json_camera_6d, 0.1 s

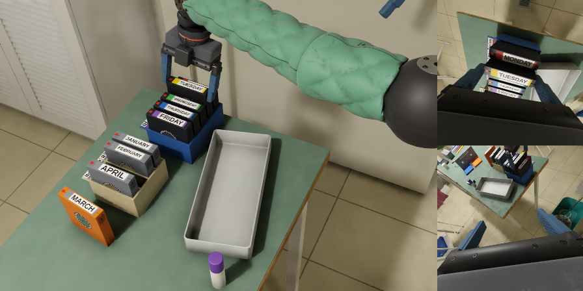R 305 -296 1050, -62 73 28, -34 -58 74, 110. L -65 -130 1125, -12 72 68, 87 41 -28, 103. Camera 887, -7 -66 -75
{"right": {"position": [0.305, -0.296, 1.050], "rotation": [-0.706, -0.368, -0.606, -0.339, -0.575, 0.744], "gripper": 0.110}, "left": {"position": [-0.065, -0.130, 1.125], "rotation": [0.481, -0.555, 0.679, 0.868, 0.410, -0.280], "gripper": 0.103}}

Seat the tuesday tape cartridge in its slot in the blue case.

{"right": {"position": [0.304, -0.296, 1.050], "rotation": [-0.705, -0.368, -0.606, -0.340, -0.575, 0.744], "gripper": 0.110}, "left": {"position": [-0.064, -0.117, 1.140], "rotation": [0.479, -0.556, 0.679, 0.869, 0.410, -0.278], "gripper": 0.093}}
